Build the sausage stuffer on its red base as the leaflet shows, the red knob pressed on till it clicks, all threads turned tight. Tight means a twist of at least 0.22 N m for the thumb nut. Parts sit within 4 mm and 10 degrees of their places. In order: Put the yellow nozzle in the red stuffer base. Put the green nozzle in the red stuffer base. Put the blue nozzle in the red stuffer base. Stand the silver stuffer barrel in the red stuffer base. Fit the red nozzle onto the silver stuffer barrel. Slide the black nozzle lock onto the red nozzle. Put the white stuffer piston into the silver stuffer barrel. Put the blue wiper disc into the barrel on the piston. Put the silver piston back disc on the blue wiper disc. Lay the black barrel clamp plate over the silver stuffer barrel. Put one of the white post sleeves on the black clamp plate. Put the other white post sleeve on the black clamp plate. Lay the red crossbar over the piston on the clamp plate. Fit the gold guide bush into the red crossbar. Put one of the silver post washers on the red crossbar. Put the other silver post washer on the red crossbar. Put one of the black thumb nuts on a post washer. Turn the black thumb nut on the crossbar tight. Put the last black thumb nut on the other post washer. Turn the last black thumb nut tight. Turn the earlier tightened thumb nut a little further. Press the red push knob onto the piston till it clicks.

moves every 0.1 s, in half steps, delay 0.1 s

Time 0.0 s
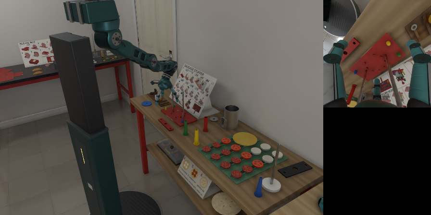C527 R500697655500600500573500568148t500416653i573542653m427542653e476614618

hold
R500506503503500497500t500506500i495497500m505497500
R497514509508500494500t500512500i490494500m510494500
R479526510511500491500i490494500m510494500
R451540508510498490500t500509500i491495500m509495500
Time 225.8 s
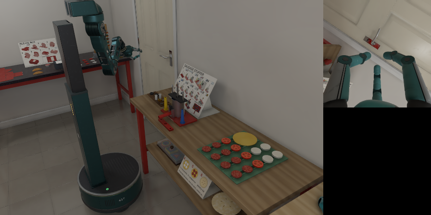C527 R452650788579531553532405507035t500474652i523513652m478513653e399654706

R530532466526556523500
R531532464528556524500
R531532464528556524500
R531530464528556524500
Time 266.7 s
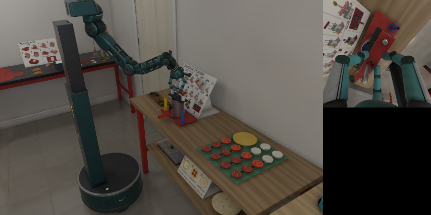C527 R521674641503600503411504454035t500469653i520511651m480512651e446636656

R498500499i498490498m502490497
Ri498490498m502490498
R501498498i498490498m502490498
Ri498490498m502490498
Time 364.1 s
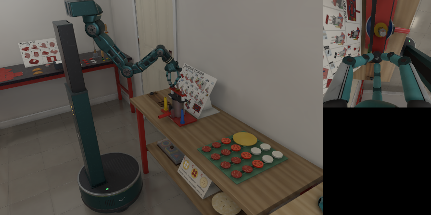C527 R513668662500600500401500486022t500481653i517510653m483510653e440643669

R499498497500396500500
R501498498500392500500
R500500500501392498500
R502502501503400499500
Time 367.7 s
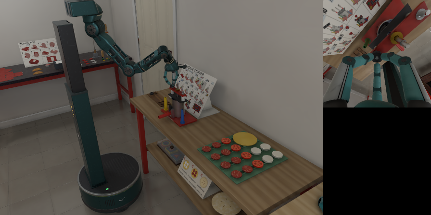C527 R513668662500600499448499415022t500481652i517510652m483510653e446638664

R503508499502438501500
R500514500502486501500
R498512499500544500500
R500510500500588500500
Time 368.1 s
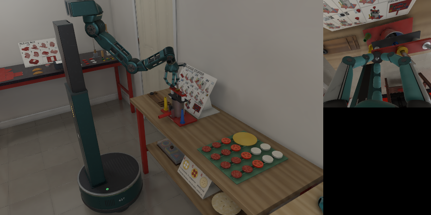C527 R513669661500600500460500408022t500481652i517510652m484509652e448636663

R501510503500606500500
R502510501500610500500
R502510501500612500500
R502508501498604499500
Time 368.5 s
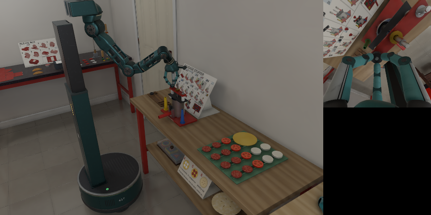C527 R513669661499600501411499455022t500481652i517510652m484509652e441643668

R502500501498564499500
R502492501498516499500
R502492501498460499500
R501496498499424497500
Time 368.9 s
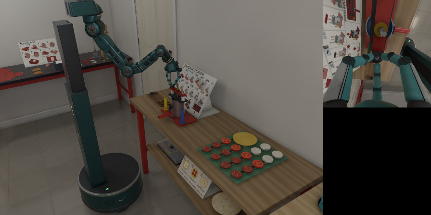C527 R513668662499600500403499478022t500481652i517510652m483510653e440643669

R501498498501442498500
hold
R500500500
R500502500500500500500
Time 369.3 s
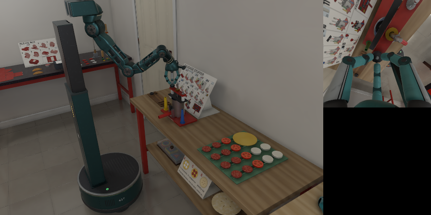C527 R513668661500600500411500454022t500481652i517510652m483510653e442642667

R500500500
R500500500500494500500
R500500500500456500500
R498500499500416500500
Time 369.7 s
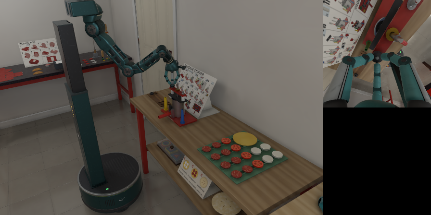C527 R513668662500600500415500448022t500481652i517510652m483510653e443641666

R500500500500398500500
R503500499502400501500
R502508501502438501500
R500514500500486500500
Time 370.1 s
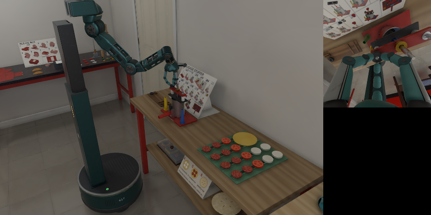C527 R513668661500600500469500405022t500481652i517510652m483510653e449635662

R498512499500544500500
R500510500500588500500
R501510503500606500500
R501510503500610500500
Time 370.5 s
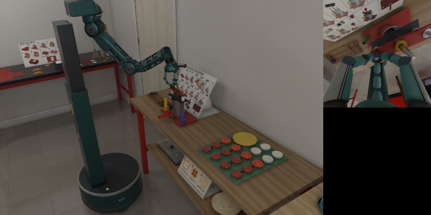C527 R513669661500600500435500424021t500481652i517510652m484509652e444640665

R502510501500610500500
R502508501498602499500
R502500501499566497500m498501501
R502494501499518497500
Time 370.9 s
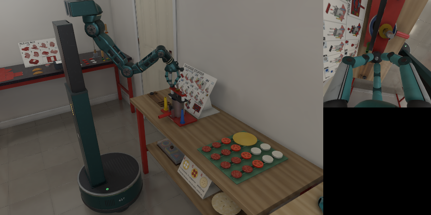C527 R513669662500600500400500491022t500481652i517510652m483510652e439644670

R503492499498460499500i499500500
R501494498500416500500m501500500
R501498498500398500500
R500500500500392500500
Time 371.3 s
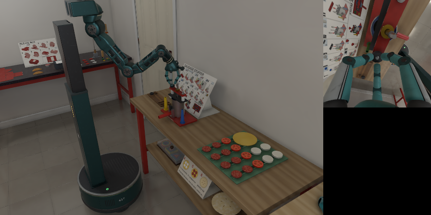C527 R513668661500600499418499443022t500481652i517510652m483510653e442641666

R500500500500392500500
R503500499503400499500
R503508499503438499500
R500514500500488500500
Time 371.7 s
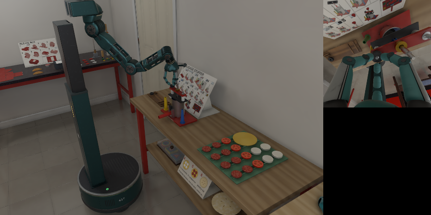C527 R513669662500600500470500405021t500481652i517510652m483510653e449635662

R498512499499544502500
R500510500499588502500
R501510503500606500500m499501501
R502510501500610500500
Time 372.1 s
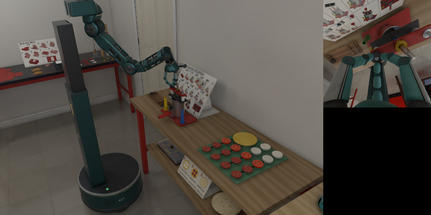C527 R513669661500600500428499431021t500481652i517510652m484509652e444640665

R502510501500610500500m498501501
R502508501498604499500
R502500501499566497500
R502494501499524497500m498501501
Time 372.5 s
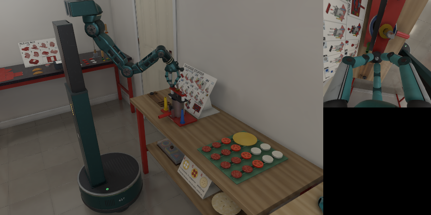C527 R513669662500600500400500491022t500481652i517510652m483510653e439644670

R501492498498506499500t500499500m499500500
Rm501500500
hold
hold
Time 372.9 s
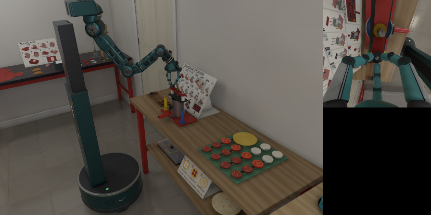C527 R513668661500600500400500494022t500480652i517510652m483510653e440644670

R501500503t500497500i503502500m497502500
Rt500491500i508505500m492504500
Rt500491500i509505500m492505500
hold
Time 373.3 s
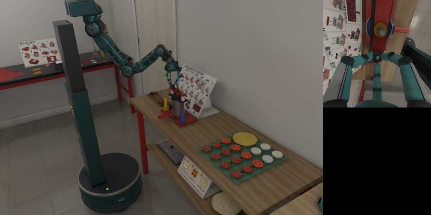C527 R513668662500600500400500494035t500473652i522513652m478513653e440644671

hold
hold
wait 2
R500498500
R500482500
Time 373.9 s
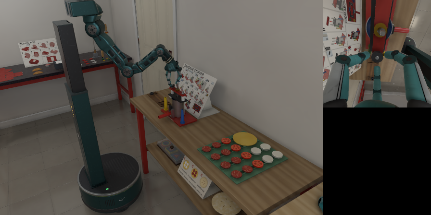C527 R513668662500600500400500494042t500471652i526515652m475514653e440644671

R499464502
R494448511500496500500
R488444527500490500500
R474464557500480500500
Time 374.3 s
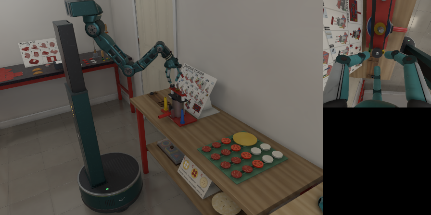C527 R512658664501600500400501490042t500471652i526515652m475514653e443642671

R462492584502472501500
R456516594501466503500
R454530594499460502500
R455542587500456500500
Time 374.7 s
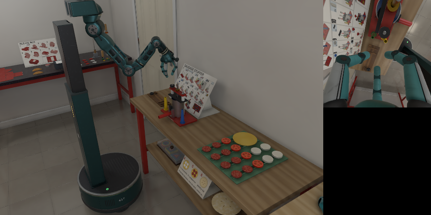C527 R504659681500600500405500469042t500471652i526515652m475514653e437646679

R457548584502454501500
R458552582502452501500
R459556580502450501500
R458560578502450501500
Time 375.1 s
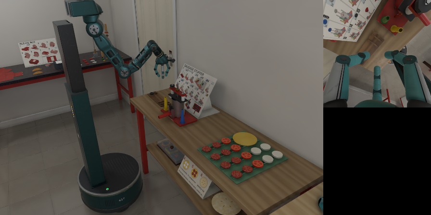C527 R495670700500600499422500437042t500471652i526515652m475514653e427651684

R459562576502450501500
R458562575500450500500
R458562575501452498500
R458564573503454499500
